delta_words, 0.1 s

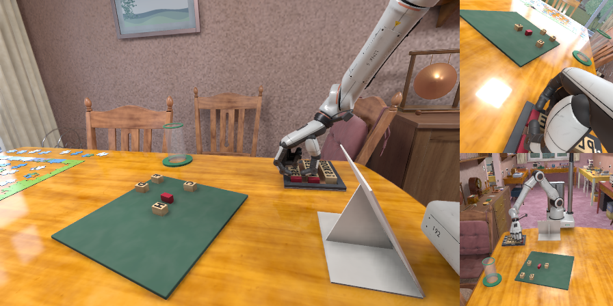R 210 346 681, -3 98 -17, -98 1 18, 12, tips 24 43 155, 25 91 157, 9 62 106, -14 57 94, -30 56 84. Base. Camera 376, -1 35 94, 100 4 0

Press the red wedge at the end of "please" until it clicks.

R down 4 open 8t500494500i499505499m500500499r500500500l500500500 B500500500
